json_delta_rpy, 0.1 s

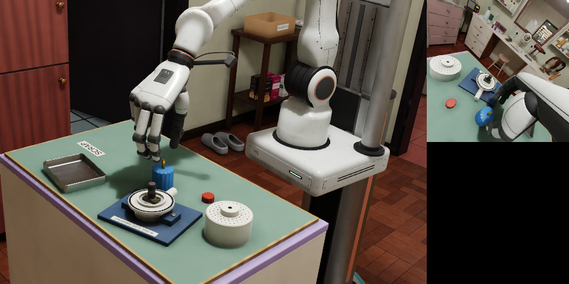R 569 22 115, 0 0 -100, 94 33 -1, 60, tips 22 26 177, 34 107 178, 9 107 178, -14 58 91, -31 56 82. Base. Camera 1233 981 671, -59 -69 -42, -78 62 8

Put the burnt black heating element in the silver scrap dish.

{"arm": {"position": {"x": 0.9, "y": 0.5, "z": 0.9}, "grip": 0.40, "thumb": {"thumb_x": 0.1, "thumb_y": 3.8, "thumb_z": 0.0}, "index": {"index_x": 0.0, "index_y": -4.1, "index_z": 0.0}, "middle": {"middle_x": 0.0, "middle_y": -3.1, "middle_z": 0.0}, "ring": {"ring_x": 0.0, "ring_y": -1.2, "ring_z": 1.0}, "little": {"little_x": 1.1, "little_y": -1.2, "little_z": 2.4}}}
